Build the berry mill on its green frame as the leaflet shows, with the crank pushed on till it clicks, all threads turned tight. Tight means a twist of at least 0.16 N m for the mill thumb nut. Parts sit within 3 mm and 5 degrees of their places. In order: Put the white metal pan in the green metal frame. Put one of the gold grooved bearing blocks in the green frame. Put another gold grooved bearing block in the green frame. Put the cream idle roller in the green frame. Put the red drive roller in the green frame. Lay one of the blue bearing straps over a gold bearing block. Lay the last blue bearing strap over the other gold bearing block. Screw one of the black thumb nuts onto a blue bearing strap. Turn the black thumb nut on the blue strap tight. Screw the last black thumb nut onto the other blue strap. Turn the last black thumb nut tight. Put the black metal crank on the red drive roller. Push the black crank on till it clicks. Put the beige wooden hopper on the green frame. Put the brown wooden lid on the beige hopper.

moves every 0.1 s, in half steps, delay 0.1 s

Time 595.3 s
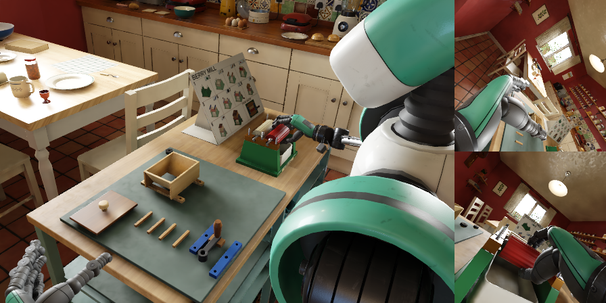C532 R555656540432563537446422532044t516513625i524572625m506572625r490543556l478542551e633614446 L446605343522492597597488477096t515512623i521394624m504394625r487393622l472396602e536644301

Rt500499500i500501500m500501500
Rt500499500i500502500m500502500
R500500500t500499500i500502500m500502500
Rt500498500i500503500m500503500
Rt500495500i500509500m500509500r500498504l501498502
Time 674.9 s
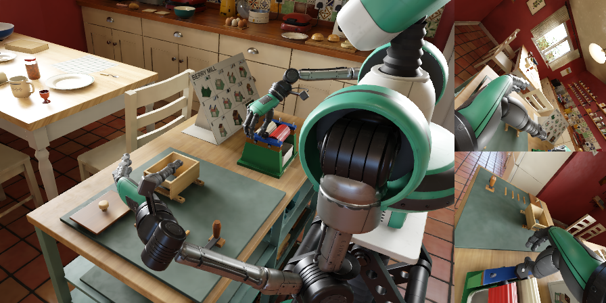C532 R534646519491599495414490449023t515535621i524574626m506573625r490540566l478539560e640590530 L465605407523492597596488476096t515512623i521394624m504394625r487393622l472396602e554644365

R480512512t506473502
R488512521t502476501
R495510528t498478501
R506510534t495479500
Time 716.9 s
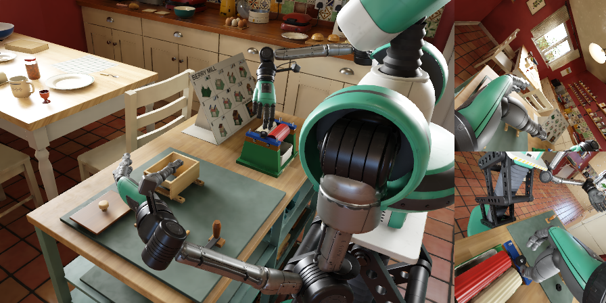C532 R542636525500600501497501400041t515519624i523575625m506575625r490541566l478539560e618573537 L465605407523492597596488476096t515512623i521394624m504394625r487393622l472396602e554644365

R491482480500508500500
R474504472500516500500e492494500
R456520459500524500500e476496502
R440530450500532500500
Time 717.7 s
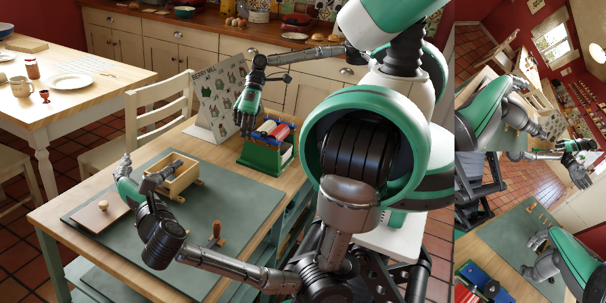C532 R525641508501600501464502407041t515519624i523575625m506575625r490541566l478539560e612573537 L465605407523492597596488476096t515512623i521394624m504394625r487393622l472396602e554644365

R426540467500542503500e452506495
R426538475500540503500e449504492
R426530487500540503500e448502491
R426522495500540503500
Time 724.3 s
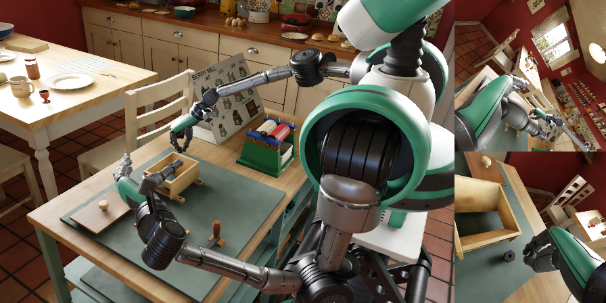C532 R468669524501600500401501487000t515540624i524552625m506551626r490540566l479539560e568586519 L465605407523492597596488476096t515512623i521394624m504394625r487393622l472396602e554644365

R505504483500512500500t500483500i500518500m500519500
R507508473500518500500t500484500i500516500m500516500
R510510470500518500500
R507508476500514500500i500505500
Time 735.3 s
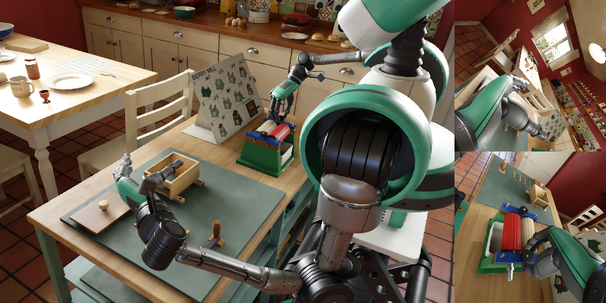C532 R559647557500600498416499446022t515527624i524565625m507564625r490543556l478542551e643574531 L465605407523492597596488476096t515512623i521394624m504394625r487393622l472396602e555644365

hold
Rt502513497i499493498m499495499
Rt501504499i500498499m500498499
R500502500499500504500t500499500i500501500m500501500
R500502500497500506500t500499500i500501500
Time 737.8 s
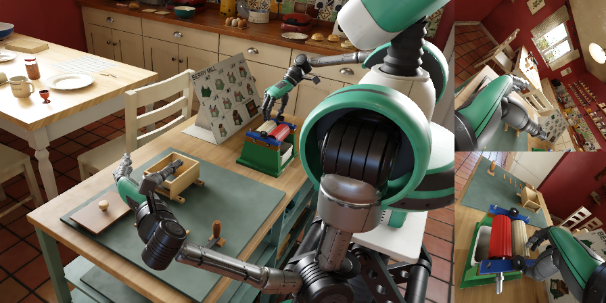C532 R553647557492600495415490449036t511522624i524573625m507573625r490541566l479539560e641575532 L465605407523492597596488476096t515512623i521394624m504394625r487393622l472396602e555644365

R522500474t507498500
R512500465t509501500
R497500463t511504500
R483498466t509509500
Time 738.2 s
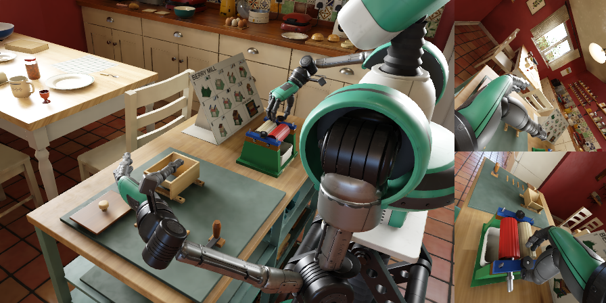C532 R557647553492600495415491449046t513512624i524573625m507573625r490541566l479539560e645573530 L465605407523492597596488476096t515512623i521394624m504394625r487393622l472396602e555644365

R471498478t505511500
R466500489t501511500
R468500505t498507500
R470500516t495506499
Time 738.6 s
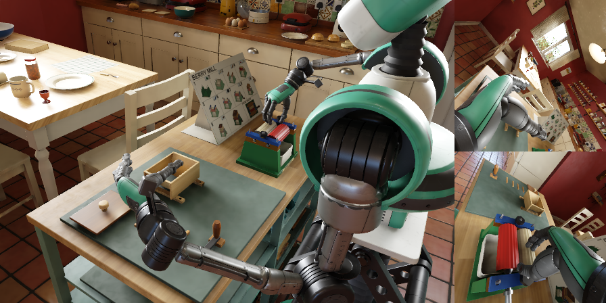C532 R551647549493600495414491449041t525517625i524573625m507573625r490541566l479539560e643574531 L465605407523492597596488476096t515512623i521394624m504394625r487393622l472396602e555644365

R478500526
R483500534t486511498
R493500541t481512498
R509506537t485501499
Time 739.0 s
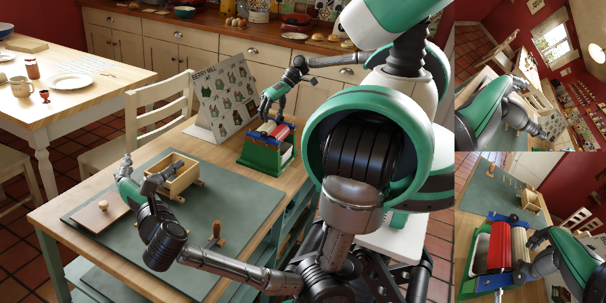C532 R548647554492600495414491449030t517528623i524573625m507573625r490541566l479539560e639576532 L465605406523492597596488476096t515512623i521394624m504394625r487393622l472396602e555644365

R524502521t491498500
R530498507t500494501
R531496491t503493501
R525500486t505494501
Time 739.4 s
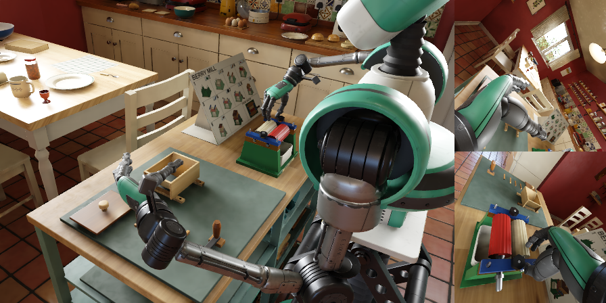C532 R554647557491600495415490449034t509524623i524573625m507573625r490541566l479539560e642575531 L465605407523492597596488476096t515512623i521394624m504394625r487393622l472396602e555644365

R517502486t508496501
Rt510499501
Rt511502501
R500500494t510504501
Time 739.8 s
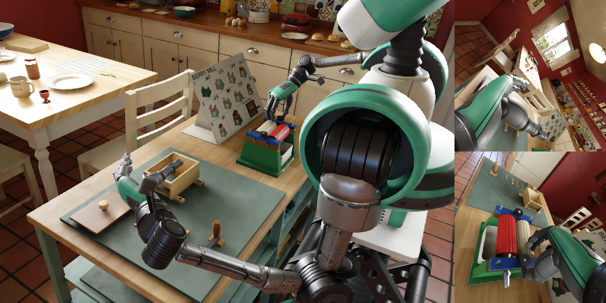C532 R556647556492600495415490449042t512516624i524573625m507573625r490541566l479539560e644574531 L465605407523492597596488476096t515512623i521394624m504394625r487393622l472396602e555644365

Rt508506500
Rt506507500
Rt504508499
Rt503509499
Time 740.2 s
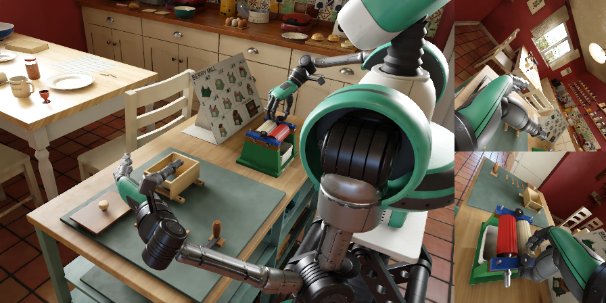C532 R556647556492600495415490449043t517515625i524573625m507573625r490541566l479539560e644574531 L465605407523492597596488476096t515512623i521394624m504394625r487393622l472396602e555644365

Rt502510499
R497498489t502511499
R498498476
R494498469t502512499
R485498466t501514498
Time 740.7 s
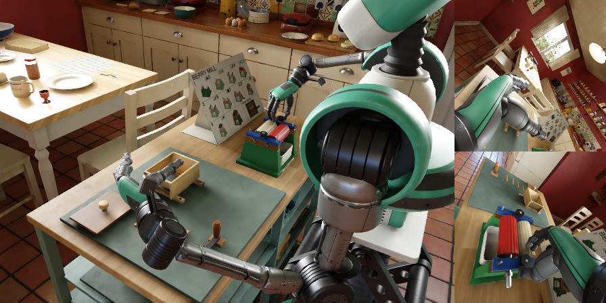C532 R557647555492600495415491449043t517515625i524573625m507573625r490541566l479539560e645573530 L465605407523492597596488476096t515512623i521394624m504394625r487393622l472396602e555644365

R474498472t499515498
R466498483t497513498
R465500499t495508498
R469500512t496501499
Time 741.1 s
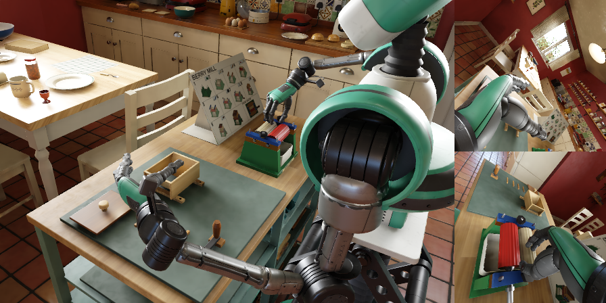C532 R553647549492600495415490449030t519528623i524573625m507573625r490541566l479539560e645574530 L465605407523492597596488476096t515512623i521394624m504394625r487393622l472396602e555644365

R479500519t497493501
R488500524t499491502
R499500527t499492501
R509500528t500495501
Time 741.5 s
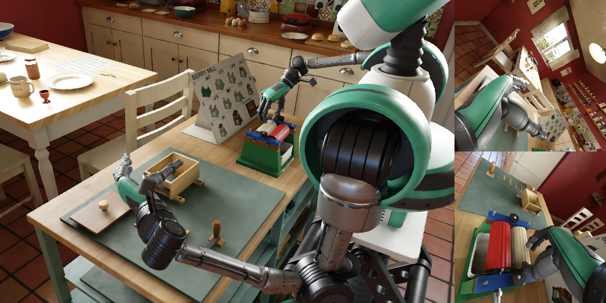C532 R548647553492600494415490449033t515525624i524573625m507573625r490541566l479539560e640576532 L465605407523492597596488476096t515512623i521394624m504394625r487393622l472396602e555644365

R520500522t500495500
R528500514t501495501
R533500501
R530500487t502496501
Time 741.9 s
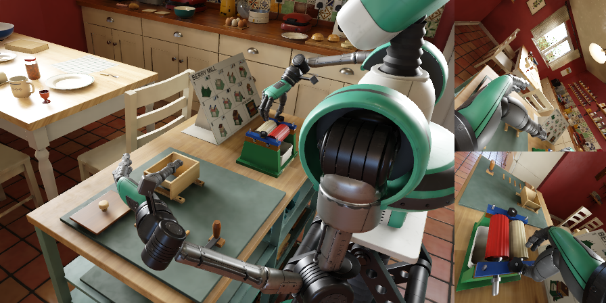C532 R551647558492600495415490449037t513521624i524573625m507573625r490541566l479539560e640576532 L465605407523492597596488476096t515512623i521394624m504394625r487393622l472396602e555644365

R525500477
R517500469t506499500
R502500466t508503500
R488500466t508506500
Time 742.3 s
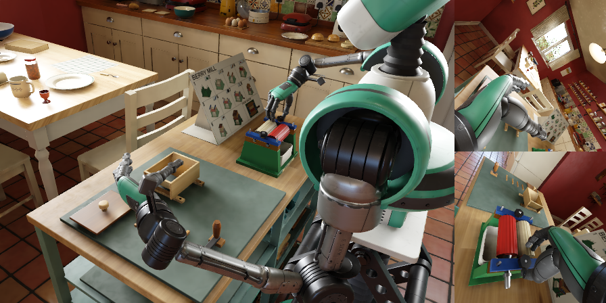C532 R556647555492600495415491449045t510513625i524573625m507573625r490541566l479539560e645574530 L465605407523492597596488476096t515512623i521394624m504394625r487393622l472396602e555644365

R477500472t506510499
R467498482t502512499
R463498495t499513499
R466498509t496511499
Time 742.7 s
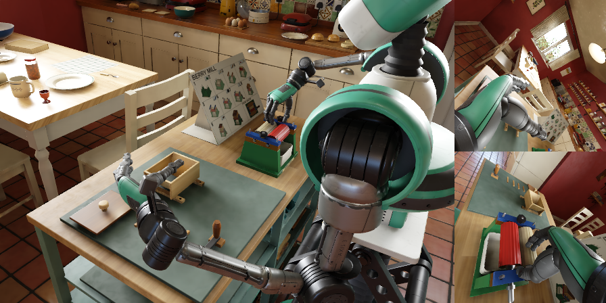C532 R554648549492600495414491449043t522515625i524573625m507573625r490541566l479539560e645574530 L465605407523492597596488476096t515512623i521394624m504394625r487393622l472396602e555644365

R473500522t493507499
R486502528t494503499
R497500528t495500500
R509500528t496497501
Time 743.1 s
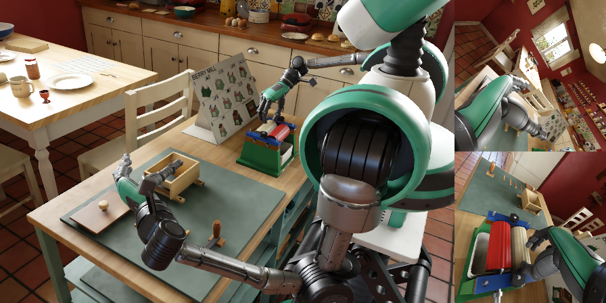C532 R548648553492600494415490449031t517527623i524573625m507573625r490541566l479539560e640576532 L465605407523492597596488476096t515512623i521394624m504394625r487393622l472396602e555644365

R519500521t499494501
R527500512
R530500501t502495500
R528500488t503496501
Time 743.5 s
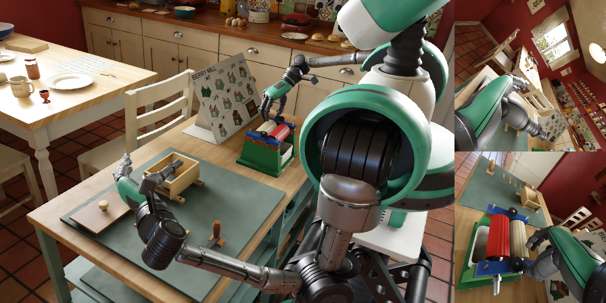C532 R551648558492600495415490449035t513523624i524573625m507573625r490541566l479539560e640576532 L465605407523492597596488476096t515512623i521394624m504394625r487393622l472396602e555644365

R525500477t505496501
R518500467t507497501
R504500465t509501500
R490500465t510506500
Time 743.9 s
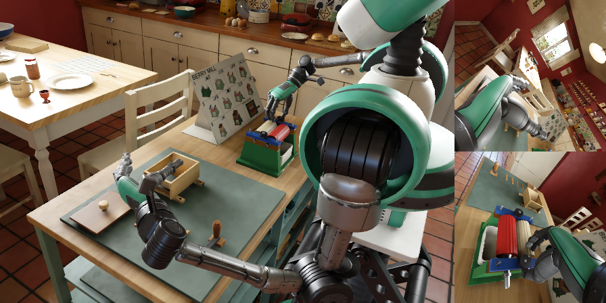C532 R556648555492600495415490449044t510514624i524573625m507573625r490541566l479539560e645574530 L465605407523492597596488476096t515512623i521394624m504394625r487393622l472396602e555644365

R477498472t507510500
R467498482t503512499
R465498496t499513499
R466500509t495511499
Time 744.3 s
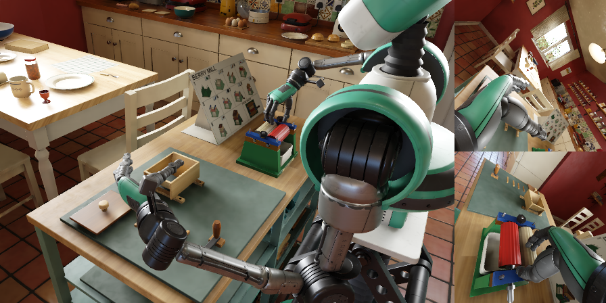C532 R553648549492600495415491449043t522515625i524573625m507573625r490541566l479539560e645574530 L465605407523492597596488476096t515512623i521394624m504394625r487393622l472396602e555644365

R473500522t493508499
R479500530
R488500538
R496500544t483512498
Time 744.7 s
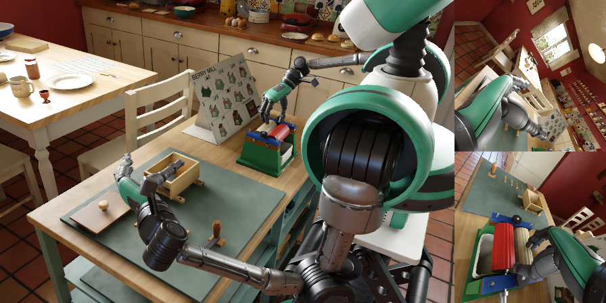C532 R550648551493600494414491449042t531516625i524573625m507573625r490541566l479539560e641576532 L466605406523491597596489476096t515512623i521394624m504394625r487393622l472396602e555644365

R508500541t480511498
R519500532t478509497
R524500518t478506497
R524500507t476499498
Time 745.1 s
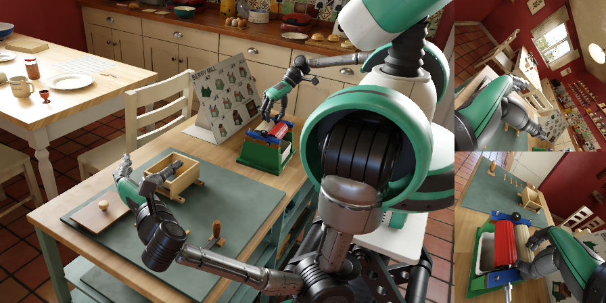C532 R552648555493600495414491449029t529529623i524573625m507573625r490541566l479539560e641576532 L465605406523492597596488476096t515512623i521394624m504394625r487393622l472396602e555644365

R520500503t474492500
Rt477486501
Rt479482502
Rt481478502
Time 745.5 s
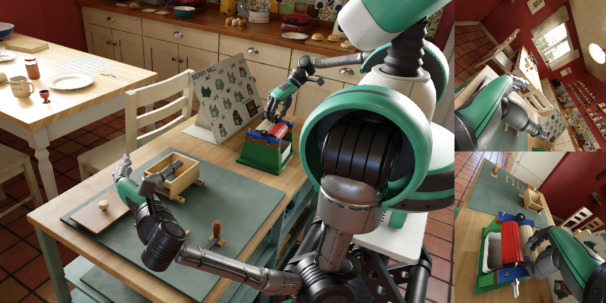C532 R555647554492600494415490449020t515538619i524573625m507573625r490541566l479539560e644574531 L465605406523491597596488476096t515512623i521394624m504394625r487393622l472396602e555644365

Rt481474502
R502500516t482470502i500502500m500502500
R502496510t482467501
R501490507500500500500t483466500
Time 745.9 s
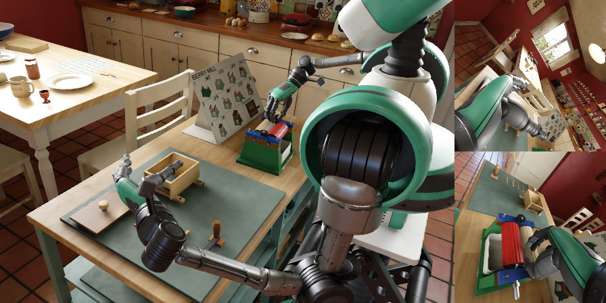C532 R555647553492599494415490449025t514534621i524574625m507573625r490541566l479539560e644574530 L465605406523491597596488476096t515512623i521394624m504394625r487393622l472396602e555644365

R501484507t484470498
R497482506t492487497
R500480506503498497500t511510502
R502482513504496493500t516518503
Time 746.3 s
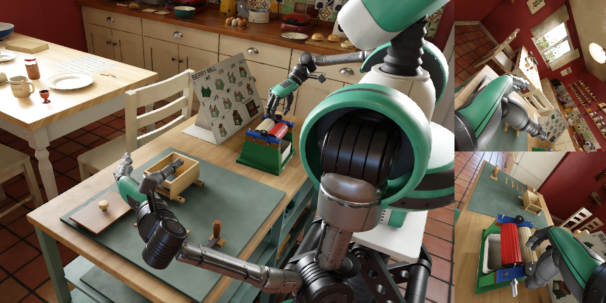C532 R556644554492599494415490449061t498499621i524575625m507575625r490541566l479539560e645573530 L465605408523492597596488476096t515512623i521394624m504394625r487393622l472396602e555644365

R503488523507494490500t514517502
R502498527508492489500t507510500
R502502524508494491500t503504500
R502500516504496496500
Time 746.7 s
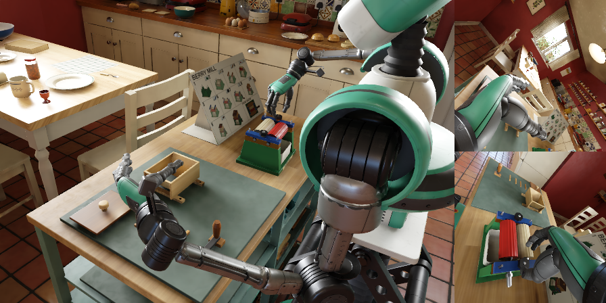C532 R556642558498600498416498445043t514517624i524575625m507575625r490541566l479539560e643574531 L465605407523492597596488476096t515512623i521394624m504394625r487393622l472396602e555644365

hold
hold
hold
hold
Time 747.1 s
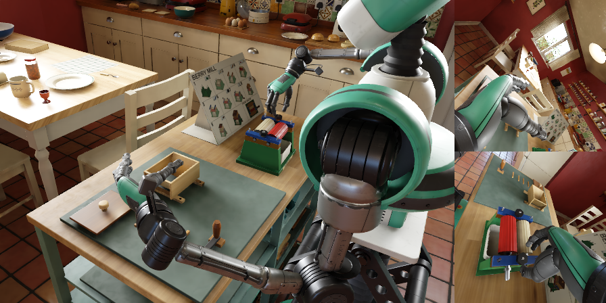C532 R557642560500600500417500444041t515519624i524575625m507575625r490541566l479539560e642574532 L465605407523492597596488476096t515512623i521394624m504394625r487393622l472396602e555644365

hold
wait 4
Re500506497
hold
Re500508497
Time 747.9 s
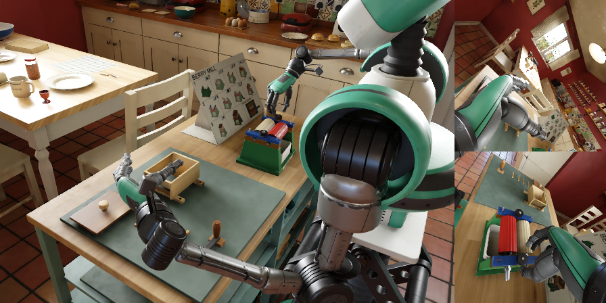C532 R557642560500600500417500444041t515519624i524575625m507575625r490541566l479539560e642575532 L465605407523492597596488476096t515512623i521394624m504394625r487393622l472396602e554644365

Re500508497
Re501514496
Re500522497
hold
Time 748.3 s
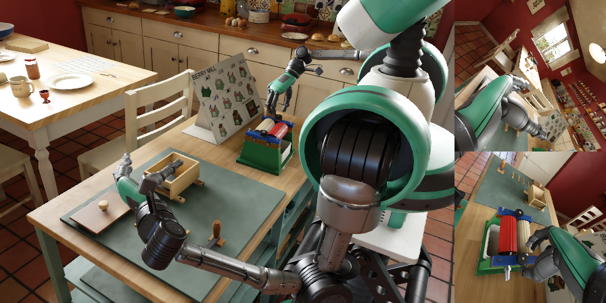C532 R557642560500600500417500444041t515519624i524575625m507575625r490541566l479539560e642577531 L465605407523492597596488476096t515512623i521394624m504394625r487393622l472396602e554644365

Re500524497
R499500499e501530496
Re504536493
R500498500501500499500e499542493
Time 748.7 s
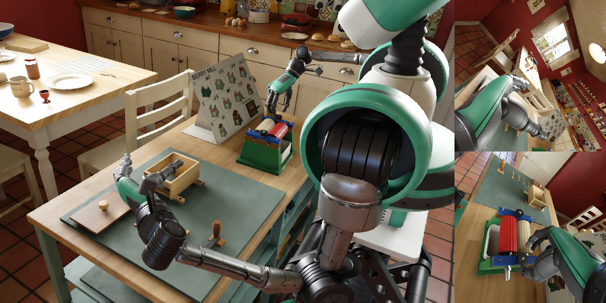C532 R557642560500600500417500444041t515519624i524575625m507575625r490541566l479539560e642582530 L465605407523492597596488476096t515512623i521394624m504394625r487393622l472396602e555644365

Re494554489
Re490564485
Re484570482
Re477574480
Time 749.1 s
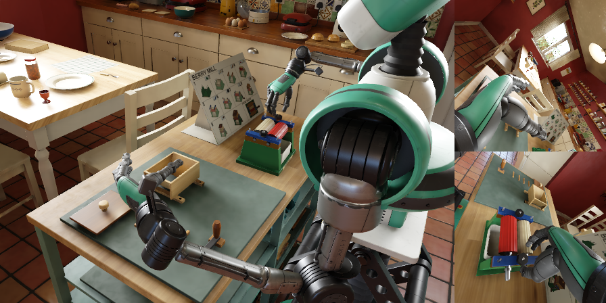C532 R557642560501600500417501444041t515519624i524575625m507575625r490541566l479539560e641592528 L465605407523492597596488476096t515512623i521394624m504394625r487393622l472396602e555644365

R499500499e471572478
Re463570475
Re456566474
R500500497499500499500e464546482
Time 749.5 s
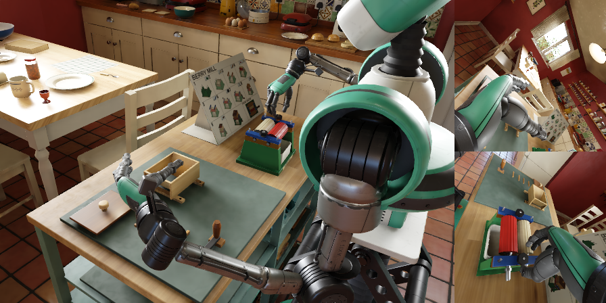C532 R557642560500600501417501444041t515519624i524575625m507575625r490541566l479539560e636608523 L465605407523492597596488476096t515512623i521394624m504394625r487393622l472396602e555644365

Re483520492
hold
hold
hold
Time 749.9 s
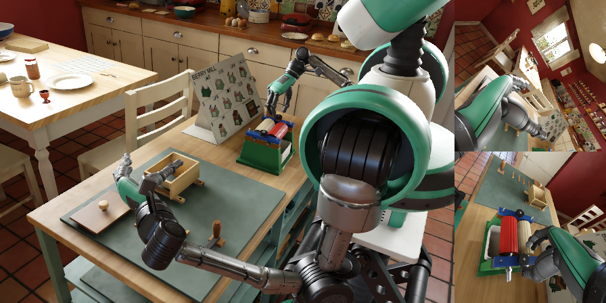C532 R557642560501600500417501444041t515519624i524575625m507575625r490541566l479539560e631614521 L465605407523492597596488476096t515512623i521394624m504394625r487393622l472396602e555644365

R500504503500496500500
R500508503501492501500
R500514503501492501500
R500520503500492500500
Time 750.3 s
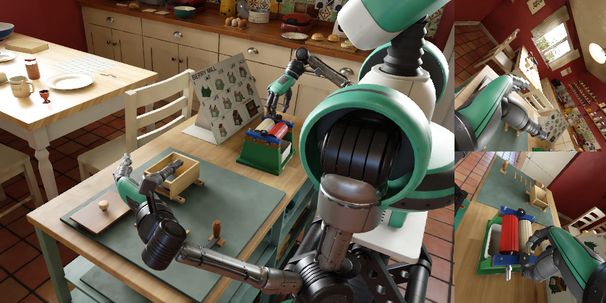C532 R557643560500600501419501441041t515519624i524575625m507575625r490541566l479539560e631613521 L465605407523492597596488476096t515512623i521394624m504394625r487393622l472396602e555644365

R499522501
R500522500
R500514500
hold
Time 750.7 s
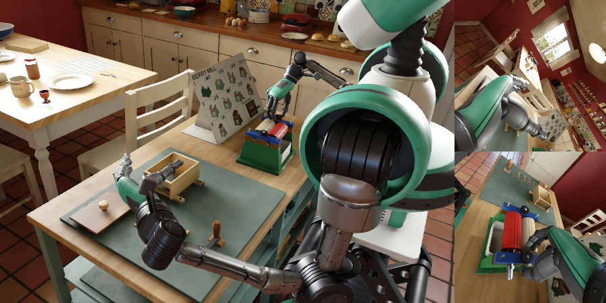C532 R557647561500600500421500439041t515519624i524575625m507575625r490541566l479539560e630614521 L465605407523492597596488476096t515512623i521394624m504394625r487393622l472396602e555644365

hold
hold
R500504500t500504500i500496500m500496501
R500504500500502500500
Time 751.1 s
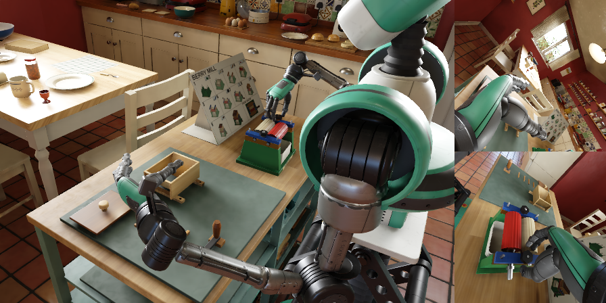C532 R557647561500600500421500439041t515519624i524575625m507575625r490541566l479539560e630614521 L465605407523492597596488476096t515512623i521394624m504394625r487393622l472396602e555644365

R500504500500504500500t500504500i500495500
Rt500504500i500496500m499495500
R501504501500504497500t500504500i500496500m499495500
R501504501500506497500t500499500i500496500m500495500
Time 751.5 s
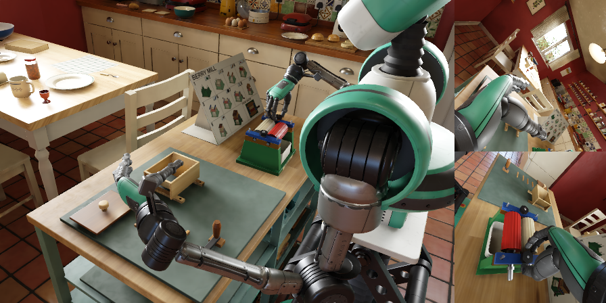C532 R557648560500600500420500440031t515523624i524569625m506569625r490541566l479539560e630614520 L465605407523492597596488476096t515512623i521394624m504394625r487393622l472396602e555644365

R500500500500510500500i500496500m500496500
R499498499500518500500i500496500m500496500
R500500500500550500500i500496500m500496500
R500500500500582500500i500495500m500496500
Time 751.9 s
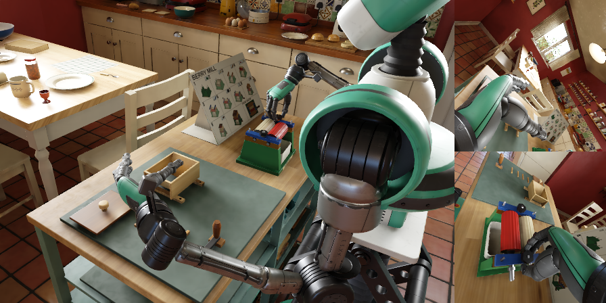C532 R556648561501600500414501450027t515522624i524564625m506563625r490541566l479539560e632615519 L465605407523492597596488476096t515512623i521394624m504394625r487393622l472396602e555644365

R501500499501600501500i500495500m500496500e546540439
R503500500503604500500t501507499i499498499m500498499
R501500501501604499500t502518496i498494498m500493497r500500497l500500498
R501500501500604500500t503527492i497490496m499488494l501500497e502540449
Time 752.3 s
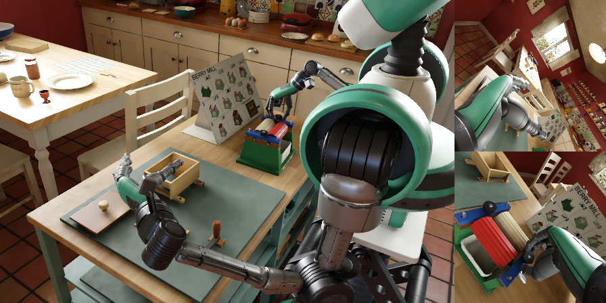C532 R557648560501600500404501527023t515525624i524562625m506563626r490541566l479539559e641624506 L465605407523492597596488476096t515512623i521394624m504394625r487393622l472396602e555644365

R500500500500604500500t502526491i498487495m499486493r500500497
R500500500500604500500t502527491i498485495m499484493r500500497l501501497
R499500499501604499500r500500497
R499500499501606499500r500500497l500500498
